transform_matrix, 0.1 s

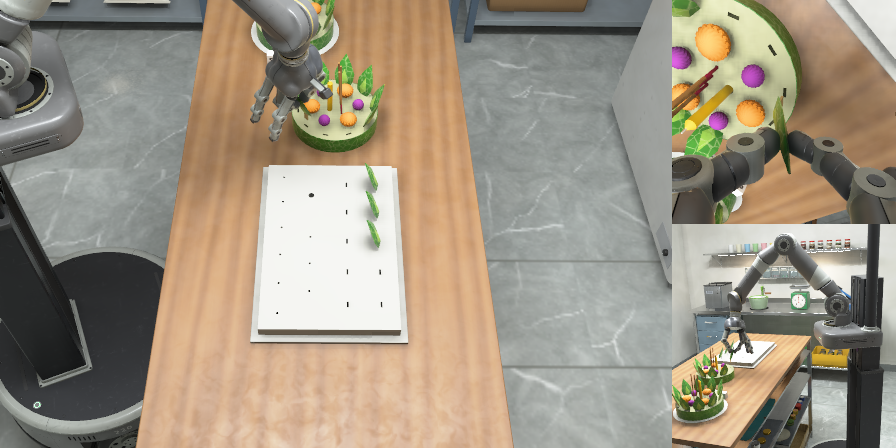R 605 -102 141, 14 26 -95, -94 -27 -21, 2, tips 0 -15 176, 30 95 176, 0 11 178, -30 98 175. Base. Camera 183 -1234 1293, 25 55 -80, 92 -40 1
matrix: 0.312 -0.939 0.144 0.605 -0.928 -0.268 0.260 -0.102 -0.206 -0.215 -0.955 0.141; gripper: 0.002; thumb: 0.000 -0.015 0.176; index: 0.030 0.095 0.176; middle: 0.000 0.011 0.178; ring: -0.030 0.098 0.175
base: 0.000 0.000 0.000

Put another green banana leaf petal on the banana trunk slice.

matrix: 0.313 -0.939 0.144 0.605 -0.927 -0.269 0.262 -0.098 -0.207 -0.216 -0.954 0.136; gripper: 0.000; thumb: 0.000 -0.008 0.172; middle: 0.000 0.001 0.173; ring: -0.030 0.098 0.176
